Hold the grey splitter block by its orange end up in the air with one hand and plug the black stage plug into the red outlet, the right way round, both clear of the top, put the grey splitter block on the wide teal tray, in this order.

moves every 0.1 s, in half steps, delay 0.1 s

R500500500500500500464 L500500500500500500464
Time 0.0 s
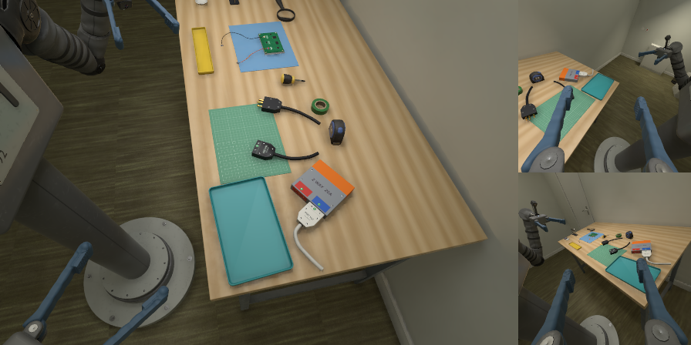C560 R452617275540530587589511456124e364652207 L440608404553535422419492442124e368659447

R508504505498500502500 L508506503502498502500
R519512510494502503500 L519514506504496504500
R542526523489504507500 L541532511507490509500
R565540535483506510500 L565548517511486513500
R583552547476508513500 L584564523514480518500
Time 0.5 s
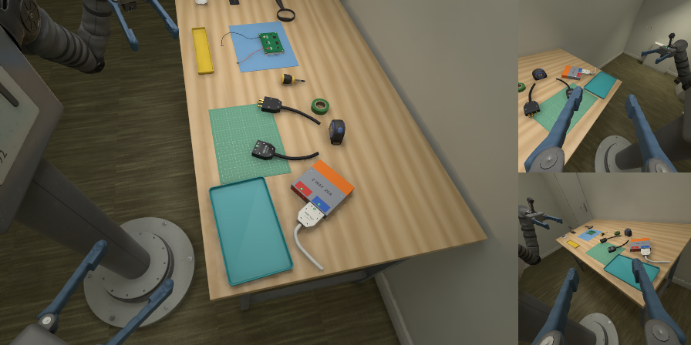C560 R456620277540534585588512454095e366651205 L444611405554538425421491439088e368658448

R597558555472508517500e621450461 L599574529516478520500e515476530
R602562558468510517500e638450475 L605580532518476522500e525474531
R606564556468510519500e648458494 L607582532520474522500e533472532
R606566558468510517500e651466515 L607582532520474522500e541470533
R606566558468510517500e651474537 L607582532520474522500e547468533
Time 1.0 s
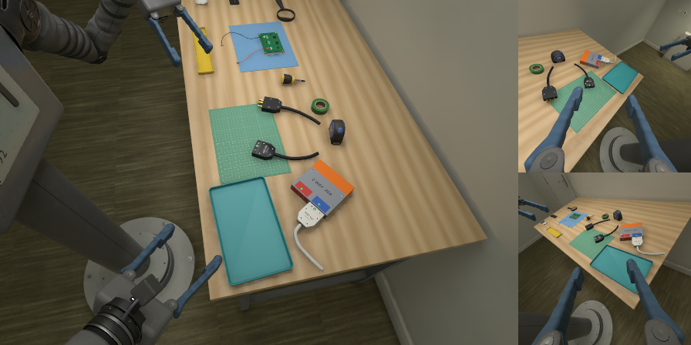C560 R477632289538555575584513448088e391642199 L465627410557555439433487427088e371653454

R606564558468510517500e647478552 L609582532520472520500e555468530
R606564558468510519500e644478566 L609582534520472520500e563468527
R606564560468510519500e638476578 L607582532520472520500e572468520
R606564560468510517500 L607582534520474522500e581470515
R606562560468510517500 L607580532520474522500e585468509
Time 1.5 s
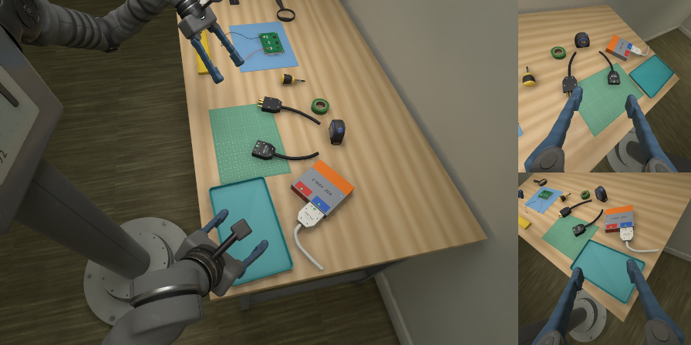C560 R499646301533575558579511440088e421637209 L487644417556571457449489415088e383646460

R606562560468510517500 L607580532520474522500e589454516
R604562562468510517500e613446603 L607580532520474520500e591444516
R604562562468510517500e609426603 L607580534520474520500e594442508
R604562560468510517500e602418612 L603578534518474520500e597444499
R606562558468510517500e594414629 L597574531518476520500e598446491
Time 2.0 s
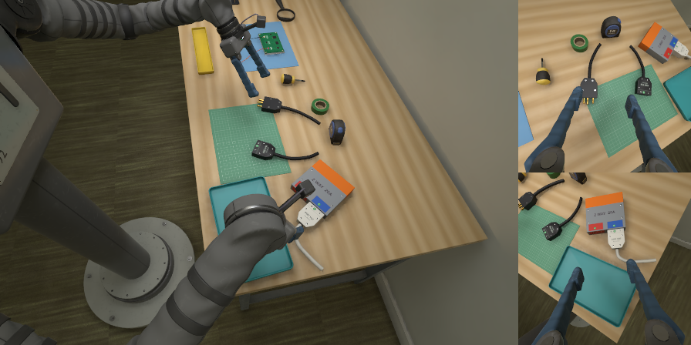C560 R520659313525589538574507433088e446628229 L509661423548585477466494406088e402637463

R603558556470508517500e582420648 L584562527516480516500e584452487
R597554553470508515500 L564546523513484511500e566460487
R582544545475508511500 L541528515e541474490
R560532537481506508500 L521514508504494502500
R540520524488504503500
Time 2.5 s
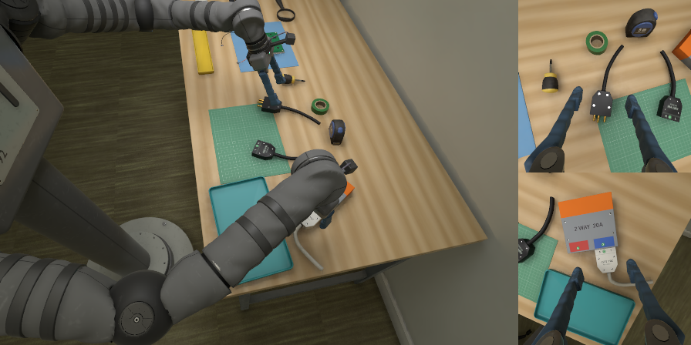C560 R540671324515597518570502428088e462612260 L524672428541591490478500402088e419628461

R521512514
R509506509
R504502504498500500500
hold
hold
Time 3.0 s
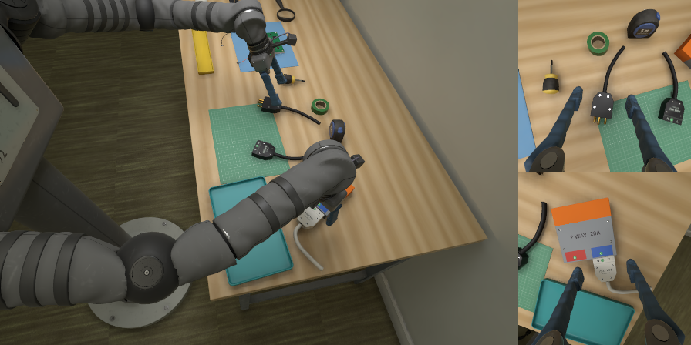C560 R544673326514598513569500427088e464608273 L524672428541591491479500402088e420627460

hold
hold
R500508502 L500508498
R500518500 L500518498
R498534500 L500534498
R498546502 L500546500
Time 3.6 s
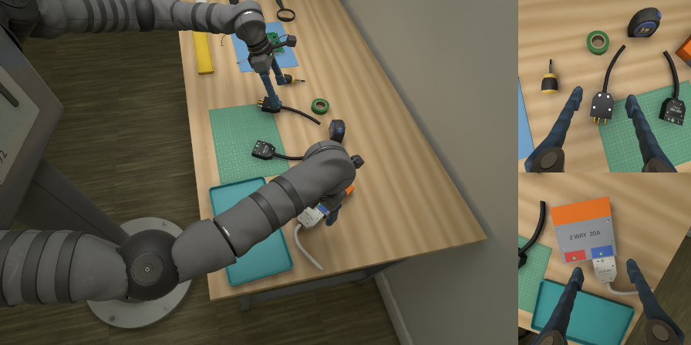C560 R544675326514598513569500427088e464608274 L524674428541591491479500402088e419627460

R498554502 L498552500
R500554502 L498554500
R500546502 L498546500
R500538500 L500538498
R500526500 L500526500
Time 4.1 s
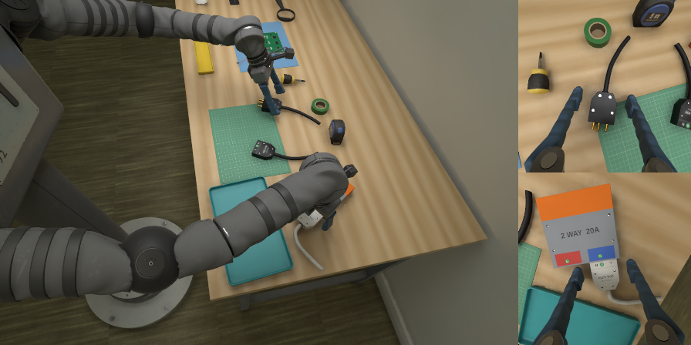C560 R544685326513598513569500427088e463612277 L524684428541591491479500402088e418631459

R500518500 L500518500
hold
hold
hold
R500500500500500500460 L500500500500502500460
R500500500500500500460 L500500500500502500460
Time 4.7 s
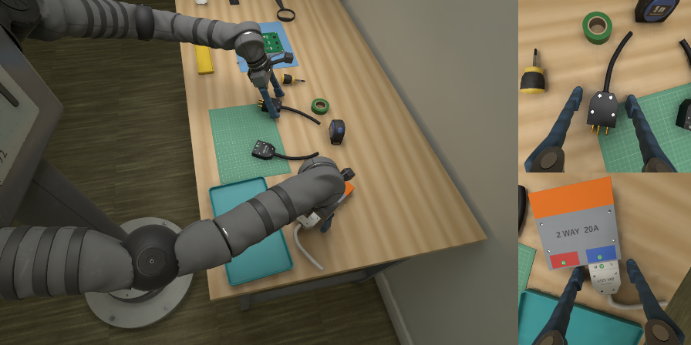C560 R544688326514598513569500427088e462614278 L524687427541591491479500402088e418633458

R500500500500500500460 L500500500500500500460
hold
R500500500500500500460
R500500500500500500460 L500500500500500500460
R500500500500500500490 L500500500500500500490
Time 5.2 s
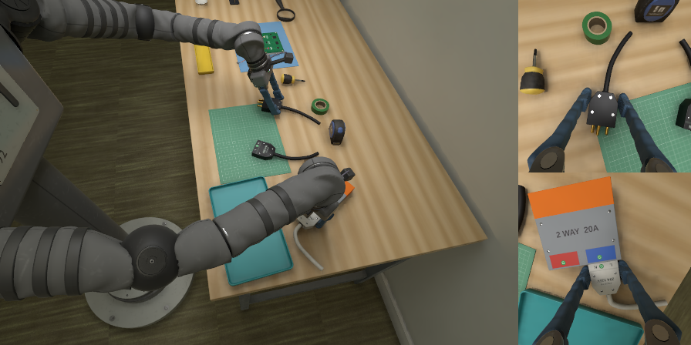C560 R544688326514598513569500427054e462614278 L524687427541591491479500402054e418633458

R500500500500500500490 L500500500500500500490
R500500500500500500490 L500500500500500500490
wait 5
R500492500 L500494500
R500480500 L500484500
R500462500 L500468500
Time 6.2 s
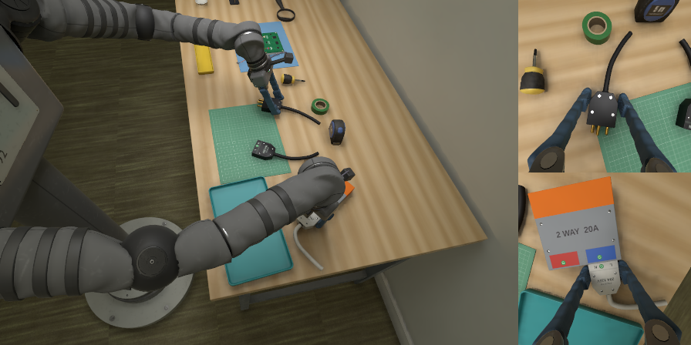C560 R544688326514598513569500427054e462614278 L524687427541591491478500402054e418633458

R500446500500502498500e511472475 L500456500
R502442500502508498500 L500446500
R500444498502516498500 L500440498
R498460496504526498500 L499442494500496500500
R498474496504536498500 L498448486500490502500e513468509
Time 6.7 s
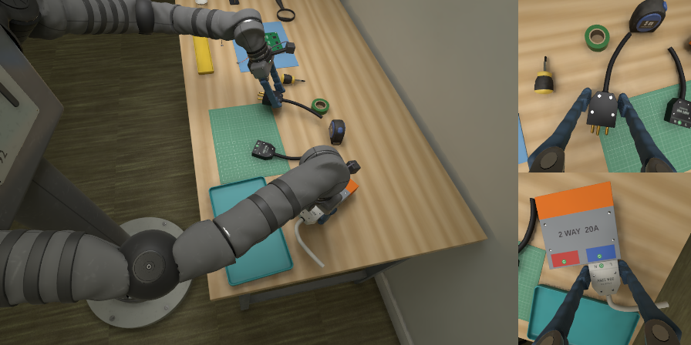C560 R544678326515598511565499424054e463610274 L524677427541591491479500402054e419629460

R497490494504542498500 L497458473498482502500e518472504
R497496494504546498500e500500480 L496464465498476504500e524472501
R496496496504546498500e500500482 L495472457498470504500e527474495
R496496496506546499500e500498484 L493474455498468504500e531472493
R497496494506546499500e502494486 L493476451498466504500e535472490
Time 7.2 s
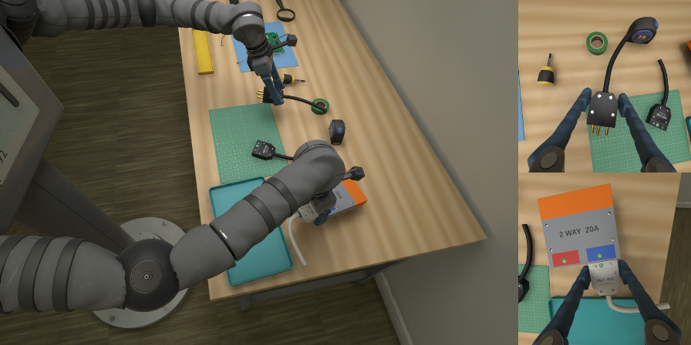C560 R543677325518598508538500407054e464609271 L523669421541591496494499400054e422624460

R497498494504548496500e502494486 L493476453500466504500e538470488
R497498494504548496500e501496490 L493476451500466504500e540468484
R494498495504548496500e501494494 L493476453500466504500e542466483
R495496493504546498500e502490496 L493476453498466504500e542464481
R495496493504546496500e502490498 L493476451498466504500e545462477
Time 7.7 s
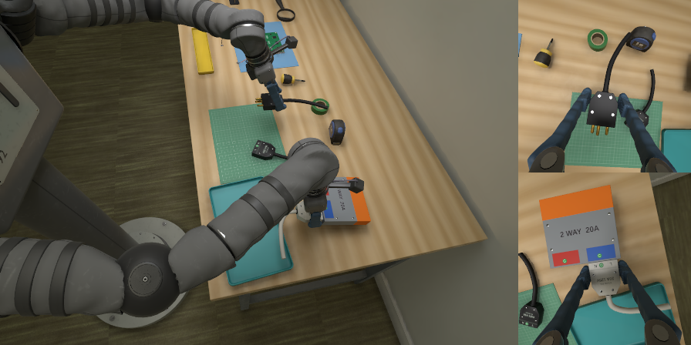C560 R542677324521598503503502400054e464608269 L522664411538592506518498402054e430617458

R495498493504546496500e502490500 L493476451498466504500e545462475
R495498493504548496500e504488502 L493476451500466504500e545460471
R497498494502548496500e503488506 L493476451498466504500e546458469
R497496494502548496500 L493476453498466504500e546458467
R497496494502546496500 L491476453498466504500e544456465
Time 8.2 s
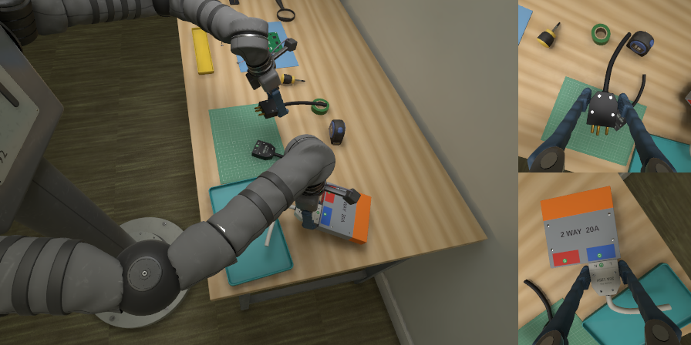C560 R541677322521598497469504405054e464606269 L521659401534593513542498409054e439610452

R495496493502546496500e503488510 L491476453500466504500e544456463
R495498493502546498500e502486514 L491476451500468504500e545454459
R495498493502548496500 L493476451500468504500e543454456
R495498493502548496500 L493476451498466504500e539452456
R495496493502548496500 L491474451498466504500e537454454
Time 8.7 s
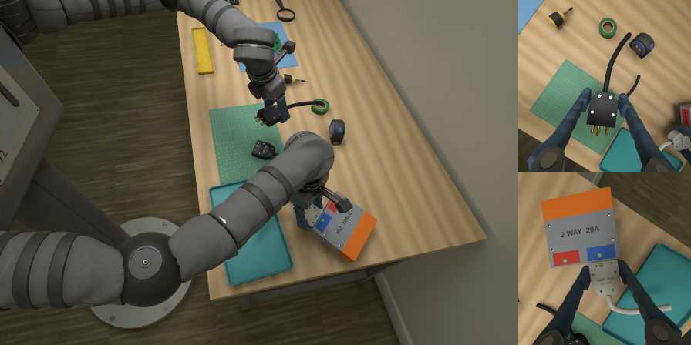C560 R540677321520598491438505421054e465604272 L519655391527594520562498422054e449600444

R494496495500548498500e502490522 L491474451498466504500e536454452
R496498496500548498500e501486524 L491476453498466504500e534454449
R497496494500548496500e501488524 L493476451498466504500e532454449
R495498493500546496500e500494518 L493476453500466504500e530454447
R495498493502546496500 L493476451500468504500e526456447
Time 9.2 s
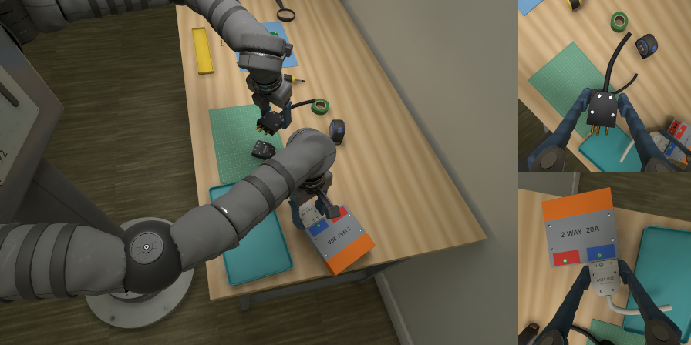C560 R539677320516598486415506448054e465603275 L517650381519595524580499440054e456591435

R495498493500546496500 L493478455500470504500e524458450
R495498493500548498500 L494482463498476502500e516466462
R494500495500546498500 L495486473498482502500e511474473
R497506492500542498500
R500514484500534498500 L499496494500494500500
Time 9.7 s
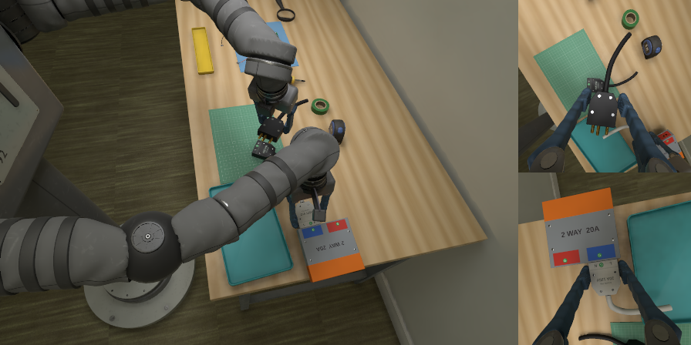C560 R538677318511598483402508480054e465603279 L516646373513596526590500455054e460583425

R507526475498522498500e499504510
R509534471498512498500
R511536471
R509534473
R506528481
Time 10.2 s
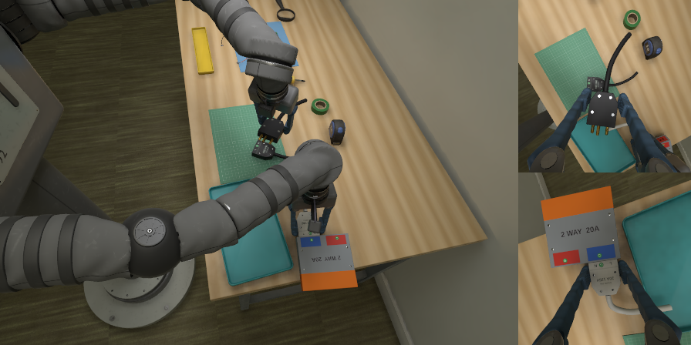C560 R539683313509598480401508493054e464605281 L516646373512596527590500457054e461582424

R505522489
hold
hold
R502504498
hold
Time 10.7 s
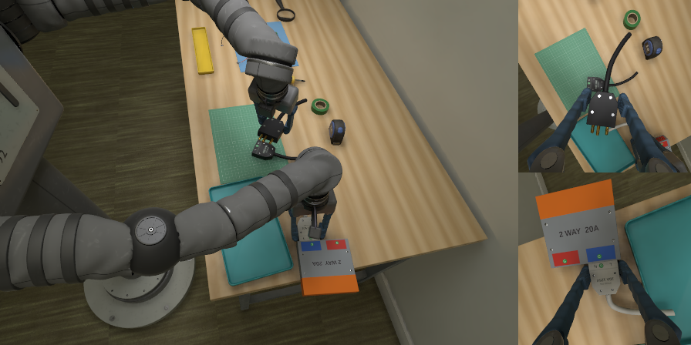C560 R540687311509598480401508492054e464607282 L516646373513596527590500457054e461582424

hold
R502504498504502500518
hold
hold
hold
hold
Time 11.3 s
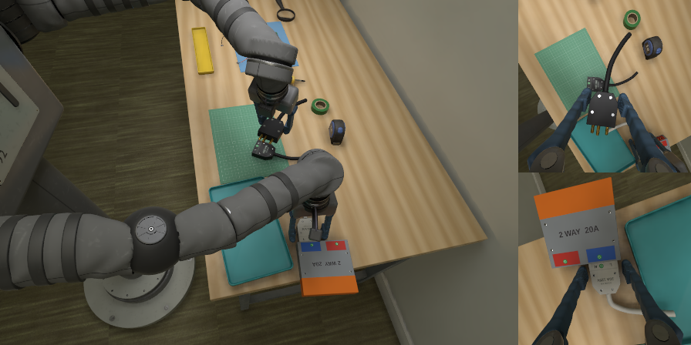C560 R540687311508598481400507493072e463607282 L516646373513596527590500457054e461582424

hold
R500494502
R500484500
R500466500
R498448502500498498500
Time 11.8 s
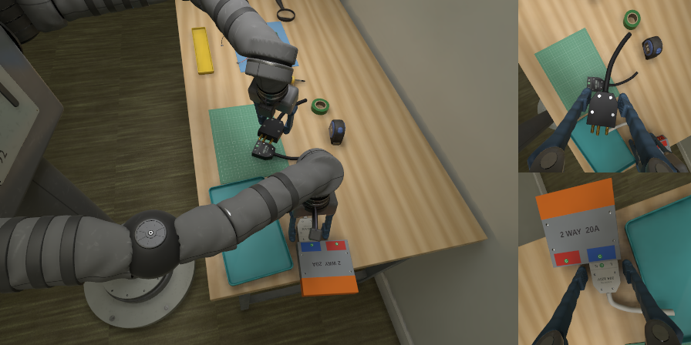C560 R540686311509598482401508493072e464606281 L516646373512596527590500457054e461582424

R495442506502490498511
R493444507506482497500
R487456511511472495500
R484468514513464493500
R480478518515460492500
